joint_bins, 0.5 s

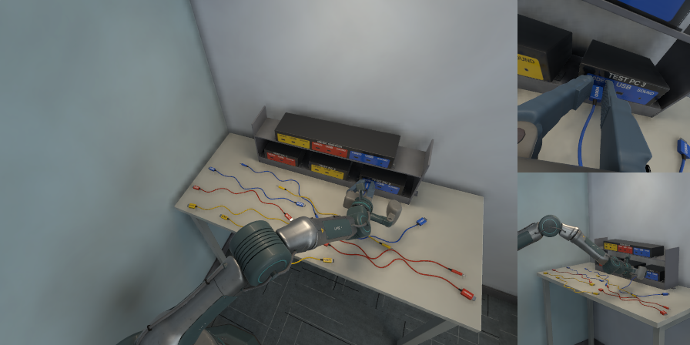R joints 36 57 74 -59 -33 -138, 806 -415 72, 93 -9 -34, -10 -100 1, 18. Torso joints 26. Base. Camera 129 -376 945, 54 34 -77, 38 -91 -13

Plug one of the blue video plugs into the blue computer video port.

131 124 137 129 125 124 1 128 128 128 128
